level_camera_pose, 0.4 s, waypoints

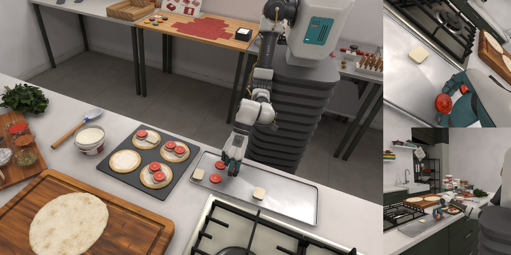R 207 739 658, 0 100 0, -38 0 -92, 40, tips 15 19 125, 24 73 126, 6 74 125, -9 40 66, -22 39 60. Base. Camera 758, 4 64 77, 100 -6 0
R552685415500600500462500408040t500500500i500500500m500500500r500500500l500500500 B500500500

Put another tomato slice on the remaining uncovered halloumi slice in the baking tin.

R552684414500600500462500408023t500505499i500496500m500498500l500500499
